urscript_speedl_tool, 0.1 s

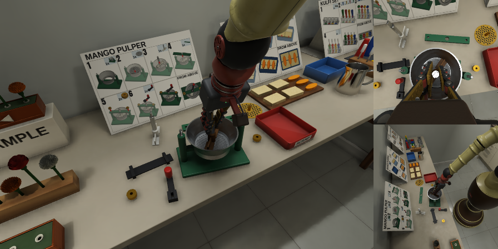R 43 369 424, -13 92 37, 95 0 32, 15. Base. Camera 506, -5 65 75, 100 7 0

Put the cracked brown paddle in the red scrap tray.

speedl(in_tool([0.070, 0.009, -0.166, 0.00, 0.00, 0.00]), a=5)
rq_move(239)
set_base([0.000, 0.000, 0.00])
